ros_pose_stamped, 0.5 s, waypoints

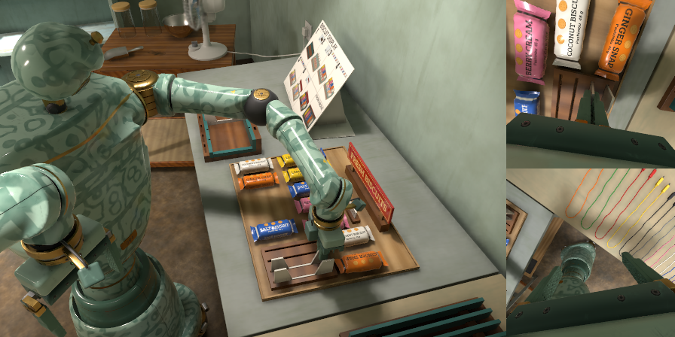R 370 -244 314, 0 0 -100, 0 -100 0, 110. L 621 170 56, 0 0 -100, 63 -78 1, 3. Base. Camera 753 -400 838, -36 66 -66, 89 46 -3
right_pose: {position: {x: 0.3704, y: -0.2440, z: 0.3139}, orientation: {x: 1.000, y: 0.000, z: -0.001, w: 0.000}}
right_gripper: {position: 0.1100}
left_pose: {position: {x: 0.6213, y: 0.1697, z: 0.0563}, orientation: {x: 0.943, y: 0.331, z: 0.001, w: 0.003}}
left_gripper: {position: 0.0031}
base: {forward: 0.0000, left: 0.0000, turn_left: 0.000}

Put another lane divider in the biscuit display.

right_pose: {position: {x: 0.3704, y: -0.2440, z: 0.3139}, orientation: {x: 1.000, y: 0.000, z: 0.000, w: 0.000}}
left_pose: {position: {x: 0.6170, y: 0.1738, z: 0.1060}, orientation: {x: 0.943, y: 0.331, z: 0.001, w: 0.003}}
left_gripper: {position: 0.0000}
